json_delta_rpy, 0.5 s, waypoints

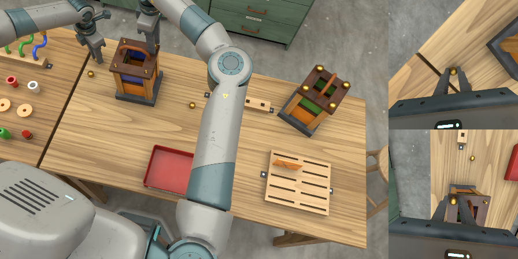R 721 26 211, 0 0 -100, -100 6 0, 34. L 744 278 15, 0 0 -100, -55 -83 0, 24. Base. Camera 74 -196 1053, 41 2 -91, 22 -97 8

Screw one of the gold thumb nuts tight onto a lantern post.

{"right": {"position": {"x": 0.2, "y": 0.8, "z": -0.2}, "rotation": {"roll": 0.1, "pitch": 0.1, "yaw": 74.8}}, "left": {"position": {"x": -0.2, "y": 0.2, "z": -1.0}, "grip": 0.00}}
